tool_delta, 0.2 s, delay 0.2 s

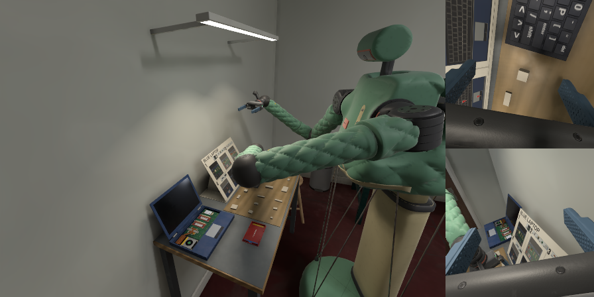R 143 297 1375, -73 14 -67, -68 -2 73, 110. L 125 677 1122, -21 97 14, 86 25 -45, 110. Base. Camera 771, -2 38 92, 100 6 0

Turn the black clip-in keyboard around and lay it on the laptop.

R500500500500500500500 L601503510481498500500 B500500500
